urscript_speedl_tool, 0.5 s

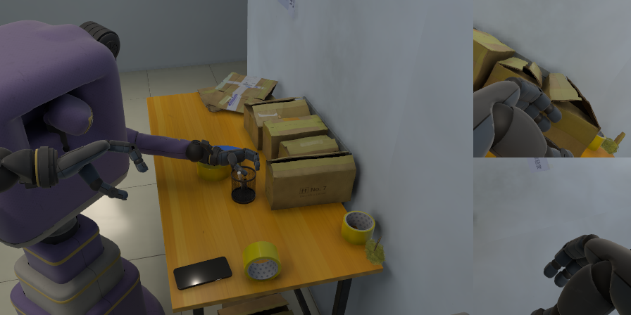R -185 451 583, 78 62 -10, 53 -56 64, 39, tips 17 13 106, 26 68 106, 7 68 106. L 38 824 1120, 58 22 -78, -81 12 -57, 33, tips 17 -16 106, 26 -64 107, 7 -64 107. Camera 940, 0 57 82, 100 1 0

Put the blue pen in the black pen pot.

speedl(in_tool([0.000, 0.000, -0.001, 0.00, 0.00, 0.00]), a=5) # right
rq_move(134) # right
set_thumb([0.000, 0.000, 0.000]) # right
set_index([0.000, 0.000, 0.000]) # right
set_middle([0.000, 0.000, 0.000]) # right
speedl(in_tool([0.056, -0.018, -0.062, -0.02, -0.04, 0.01]), a=5) # left
rq_move(153) # left
set_thumb([0.000, 0.000, 0.000]) # left
set_index([0.000, 0.000, 0.000]) # left
set_middle([0.000, 0.000, 0.000]) # left
